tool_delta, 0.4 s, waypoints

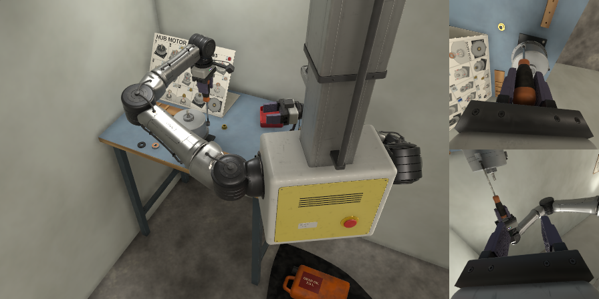R 123 914 1132, -99 0 -10, 10 0 -99, 56. L -107 850 1223, 0 100 0, -43 0 -90, 29. Base. Camera 1922, -3 69 72, 100 4 0

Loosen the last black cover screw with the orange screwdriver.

R500500500500500500500 L497503499500500613494 B500500500
